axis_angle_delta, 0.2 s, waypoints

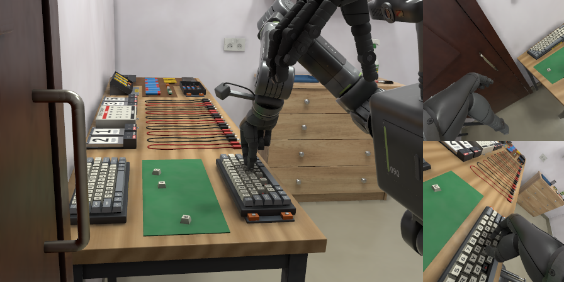R 423 -143 50, 2 9 -100, -1 -100 -9, 10, tips 15 28 125, 16 62 124, 6 44 74, -10 40 66, -21 39 60. L 460 299 321, 0 0 -100, -100 0 0, 96, tips 15 12 123, 21 -106 124, 4 -106 125, -13 -107 122, -28 -104 102. Base. Camera 677 794 387, -17 -94 -29, -99 16 4

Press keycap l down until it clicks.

right position: 0.0 0.2 -1.0; rotation: 0.65 0.75 0.11 1.3; gripper: 1.2; thumb: 0.0 0.0 0.0; index: -0.1 0.4 0.2; middle: 0.0 0.0 0.0; ring: 0.0 0.0 0.0; little: 0.1 0.0 -0.1
left position: 0.1 0.0 -0.1; rotation: 0.51 0.86 0.08 0.1
base: 0.0 0.0 0.0
